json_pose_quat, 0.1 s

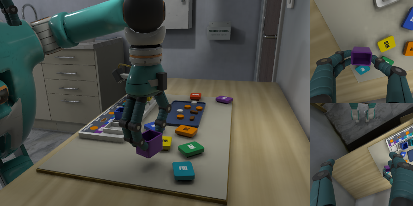R 371 -36 307, 0 0 -100, 0 100 0, 126, tips 0 -75 146, 12 74 147, -12 74 147. L 591 171 77, 0 0 -100, -7 100 0, 41, tips 0 29 145, 12 -29 146, -12 -29 147. Base. Camera 923 -162 310, -65 69 -33, 73 68 -3
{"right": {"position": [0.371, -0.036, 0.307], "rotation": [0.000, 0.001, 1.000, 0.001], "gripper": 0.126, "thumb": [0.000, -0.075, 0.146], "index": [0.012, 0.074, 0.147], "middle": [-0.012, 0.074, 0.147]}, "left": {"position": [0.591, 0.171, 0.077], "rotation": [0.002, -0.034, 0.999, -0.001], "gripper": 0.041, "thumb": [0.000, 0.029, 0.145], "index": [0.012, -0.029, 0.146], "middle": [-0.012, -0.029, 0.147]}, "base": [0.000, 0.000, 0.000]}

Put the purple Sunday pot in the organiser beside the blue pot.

{"right": {"position": [0.370, -0.036, 0.307]}, "left": {"position": [0.546, 0.183, 0.088], "rotation": [0.002, 0.127, 0.992, -0.001], "gripper": 0.027, "thumb": [0.000, 0.012, 0.140], "index": [0.012, -0.016, 0.143], "middle": [-0.012, -0.015, 0.143]}}
